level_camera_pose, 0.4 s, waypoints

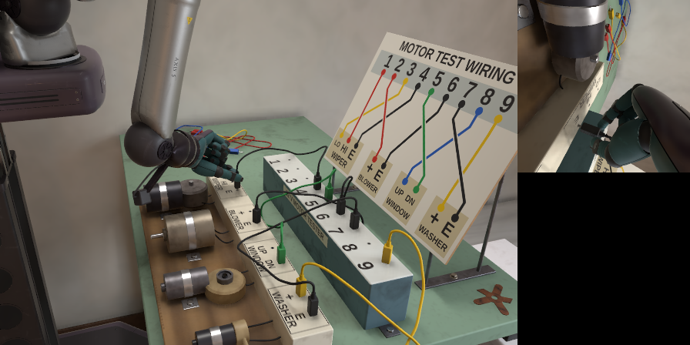R -47 399 833, 82 53 24, -31 5 95, 6, tips 16 32 124, 15 61 125, 7 45 63, -10 43 56, -22 41 51. Base. Camera 489, 0 43 90, 100 0 0
R488600458582553524469505595006t500500500i500500500m500500500r500500500l500500500 B500500500

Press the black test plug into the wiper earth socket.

R489597458582553524469504595006t499500500i499500500m499499509r500496507l501498507
